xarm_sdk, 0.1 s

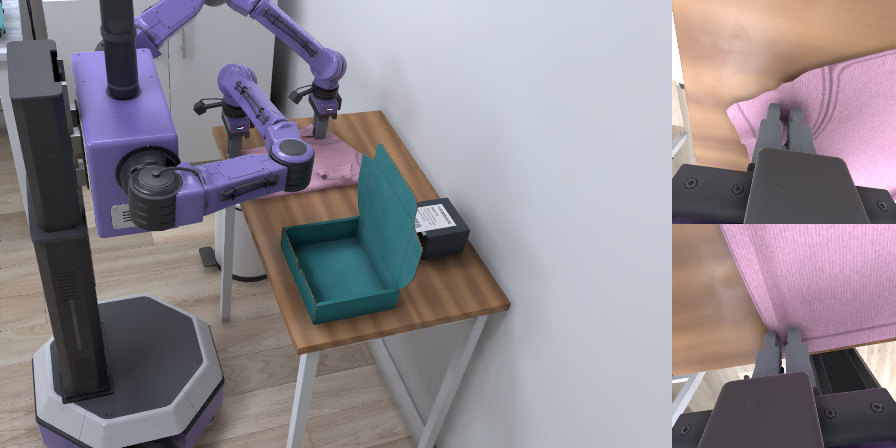R 322 152 14, -1 0 -100, 0 -100 0, 9. L 567 194 14, 0 0 -100, -1 -100 0, 10. Base. Camera -65 -1279 1151, 33 66 -67, 93 -33 13
right.set_servo_cartesian([322.4, 151.9, 14.4, 179.8, 0.4, -0.1])
right.set_gripper_position(84)
left.set_servo_cartesian([567.5, 193.9, 14.4, 179.9, 0.1, -0.4])
left.set_gripper_position(88)
base.move(0.0, 0.0, 0.0)

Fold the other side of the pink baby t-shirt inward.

right.set_servo_cartesian([322.5, 151.9, 11.3, 179.8, 0.4, -0.1])
right.set_gripper_position(56)
left.set_servo_cartesian([567.6, 193.9, 11.3, 179.9, 0.1, -0.4])
left.set_gripper_position(61)
